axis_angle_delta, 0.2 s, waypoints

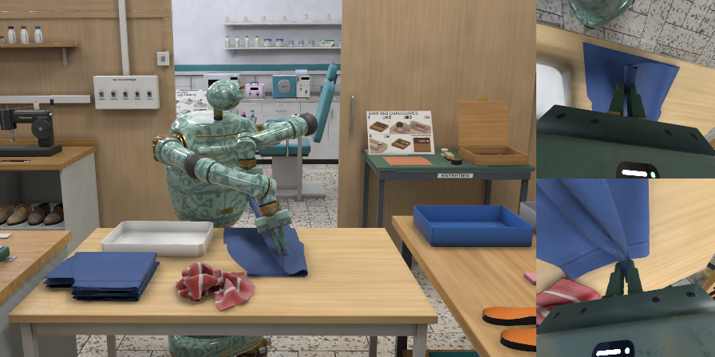R 767 -207 876, 39 7 -92, 58 76 30, 8. L 377 -40 941, 5 5 -100, 63 77 7, 8. Base. Camera 2013 -1265 1490, -76 61 -23, 63 78 -1

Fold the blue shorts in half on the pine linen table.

right position: 0.1 0.2 0.1; rotation: -0.38 -0.91 -0.14 0.7; gripper: 0.4
left position: -0.1 0.1 0.1; rotation: -0.17 0.89 -0.42 0.1; gripper: 0.4
base: -0.2 -0.1 0.0
